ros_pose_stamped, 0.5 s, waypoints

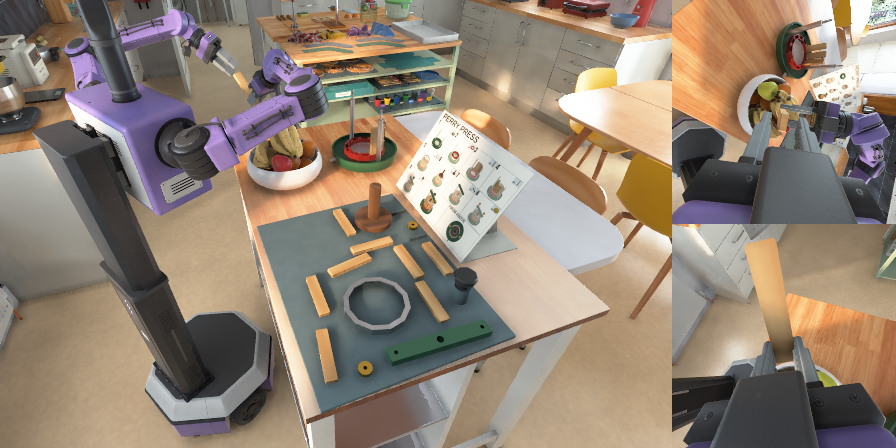R 502 82 1157, 1 70 -71, 100 -1 0, 26. L 500 185 1249, 37 -66 -66, 0 -71 71, 34. Base. Camera -318 -1001 1674, 58 51 -64, 65 -76 -1
right_pose: {position: {x: 0.5018, y: 0.0824, z: 1.1574}, orientation: {x: -0.656, y: -0.652, z: -0.271, w: 0.268}}
right_gripper: {position: 0.0260}
left_pose: {position: {x: 0.4997, y: 0.1849, z: 1.2486}, orientation: {x: 0.907, y: 0.072, z: 0.176, w: 0.376}}
left_gripper: {position: 0.0340}
base: {forward: 0.0000, left: 0.0000, turn_left: 0.000}

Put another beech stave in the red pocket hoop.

right_pose: {position: {x: 0.5019, y: 0.0822, z: 1.1574}, orientation: {x: -0.656, y: -0.652, z: -0.271, w: 0.268}}
right_gripper: {position: 0.0000}
left_pose: {position: {x: 0.5003, y: 0.1658, z: 1.2289}, orientation: {x: 0.907, y: 0.073, z: 0.176, w: 0.376}}
base: {forward: -0.0002, left: 0.0000, turn_left: 0.000}
